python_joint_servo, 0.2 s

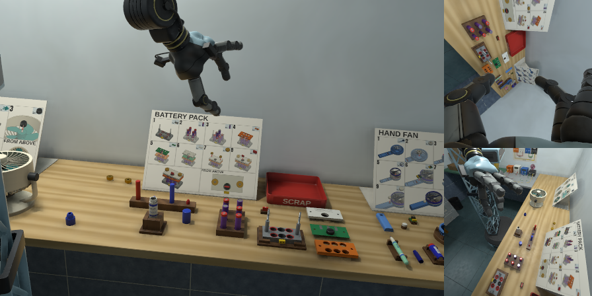R joints 76 27 -6 139 -26 -37 -11, 219 -597 454, 34 -67 -66, 61 -38 69, 83, tips 0 -60 176, 30 125 157, 0 46 178, -30 125 157. Torso joints 822. Camera -703 -319 654, 89 -29 -35, -28 -96 6
arm.servo_j([1.321, 0.478, -0.102, 2.427, -0.447, -0.638, -0.185])
arm.gripper.move(0.083)
arm.move_thumb(0.000, -0.060, 0.176)
arm.move_index(0.030, 0.125, 0.157)
arm.move_middle(0.000, 0.046, 0.178)
arm.move_ring(-0.030, 0.125, 0.157)
torso.move(0.822)

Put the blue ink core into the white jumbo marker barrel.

arm.servo_j([1.228, 0.441, -0.095, 2.369, -0.369, -0.435, -0.477])
arm.gripper.move(0.064)
arm.move_thumb(0.000, -0.051, 0.176)
arm.move_index(0.030, 0.124, 0.157)
arm.move_middle(0.000, 0.034, 0.178)
arm.move_ring(-0.030, 0.124, 0.157)
